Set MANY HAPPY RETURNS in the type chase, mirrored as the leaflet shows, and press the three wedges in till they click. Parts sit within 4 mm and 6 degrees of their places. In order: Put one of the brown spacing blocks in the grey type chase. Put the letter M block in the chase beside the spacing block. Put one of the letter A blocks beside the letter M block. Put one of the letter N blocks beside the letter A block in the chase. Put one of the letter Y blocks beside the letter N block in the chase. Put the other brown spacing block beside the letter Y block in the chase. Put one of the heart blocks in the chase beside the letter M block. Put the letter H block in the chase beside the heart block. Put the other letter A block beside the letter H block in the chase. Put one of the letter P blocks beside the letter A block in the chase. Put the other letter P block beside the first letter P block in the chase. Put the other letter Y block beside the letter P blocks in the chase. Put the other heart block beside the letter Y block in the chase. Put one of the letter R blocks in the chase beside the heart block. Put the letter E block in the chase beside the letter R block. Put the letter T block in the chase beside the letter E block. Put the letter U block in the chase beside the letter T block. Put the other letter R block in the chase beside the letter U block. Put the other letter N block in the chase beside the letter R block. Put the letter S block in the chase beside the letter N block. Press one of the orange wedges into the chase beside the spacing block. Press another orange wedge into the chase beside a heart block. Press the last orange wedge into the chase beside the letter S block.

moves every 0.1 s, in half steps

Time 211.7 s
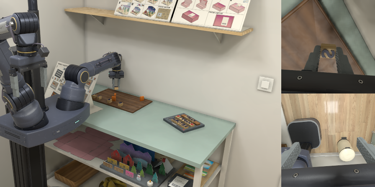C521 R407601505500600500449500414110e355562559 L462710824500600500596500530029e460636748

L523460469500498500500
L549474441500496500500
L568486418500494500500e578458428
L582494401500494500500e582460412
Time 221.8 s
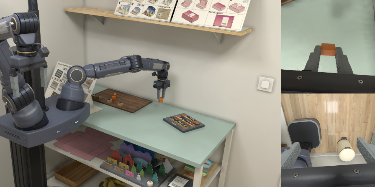C521 R408601505500600500449500414110e355562560 L546702751500600500584500555028e496626693

L549496444
L529496467
L514496480
L506496492
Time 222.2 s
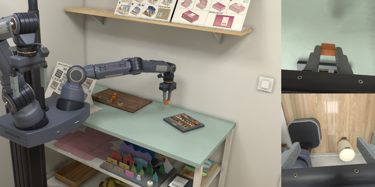C521 R407601505500600500449500414110e355562560 L554702742500600500584500555028e497627691

hold
hold
L497498500
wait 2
B504500500
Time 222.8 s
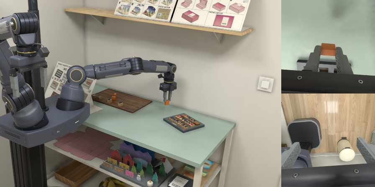C521 R407601505500600500449500414110e355562560 L554702742500600500584500555028e497627691

B516499500
B532498500
L504500496501500501500 B546497500
B553497499
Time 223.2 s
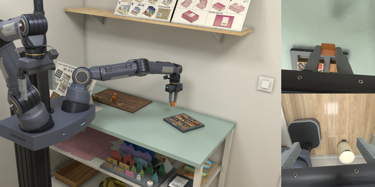C521 R419601497500600500449500414110e364562553 L566702734500600500584500555028e506628684

L499500499 B552497499
L496498501 B544497500
B531498500
hold
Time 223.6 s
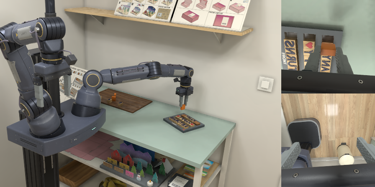C521 R433602487500600500448500414110e378562543 L580702724499600500584500554028e521628674

hold
hold
hold
hold
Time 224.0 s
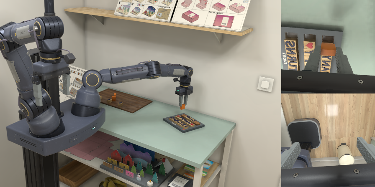C521 R432601488500600500448500414110e379562543 L579702725500600500584500555028e522628674

hold
hold
hold
hold
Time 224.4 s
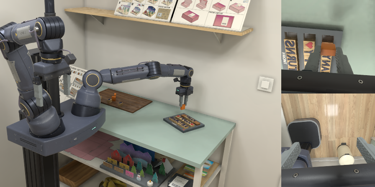C521 R432601488500600500448500414110e379562543 L579702725500600500584500554028e522628674

hold
L496528501
L494556503
L496558501
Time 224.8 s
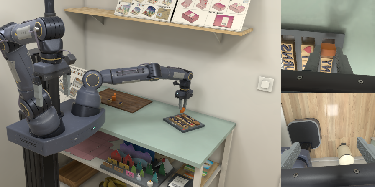C521 R432601488500600500448500414110e379562543 L578710725499600500584501554028e522631674

L497538500
L499524499
L497516500
L497514500
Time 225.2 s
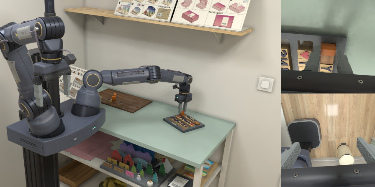C521 R432601488500600500448500414110e379562543 L579715725500600500584500555028e522634675

L497514500
L497512500
L497516500
L497520500
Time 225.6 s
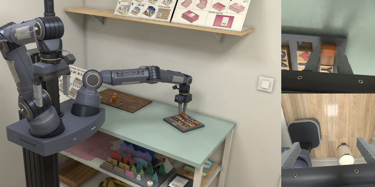C521 R431601488500600500448500414110e379562543 L579715725500600500584500554028e522635675

L497522500
L497522500
L497520500
L497514500
L497506500
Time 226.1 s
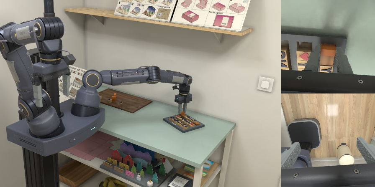C521 R431601488500600500448500414110e379562543 L579715725500600500584500554028e522635676

L497500500
L497496500
L497494500
hold
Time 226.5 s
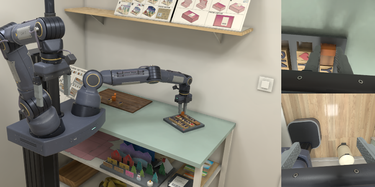C521 R432601488500600500448500414110e379562543 L579715725500600500584500554028e522635675

hold
L497496500
L497498500500500500510
hold
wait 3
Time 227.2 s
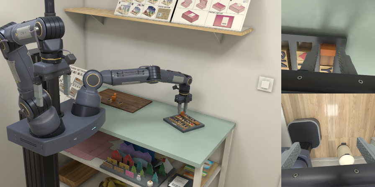C521 R432601488500600500448500414110e379562543 L579715725500600500584500554038e522635675

hold
L499498499
L499490499
L497478500
L497462500
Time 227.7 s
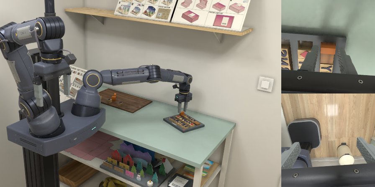C521 R432601488500600500448500414110e379562543 L578713725500600500584500554038e522634675

L494456500
L482464507500502500500e500478489
L462480518500508500500
L427490534500516500500
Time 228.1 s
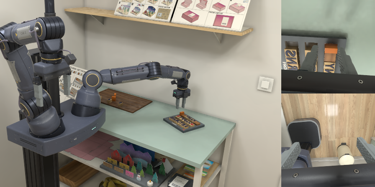C521 R432601488500600500448500414110e379562543 L574707727500600500586500551038e522628673

L396494548500522500500
L375496558500526500500e489450503
L369498560500530500500e487456515
L369498560500530500500e484460527
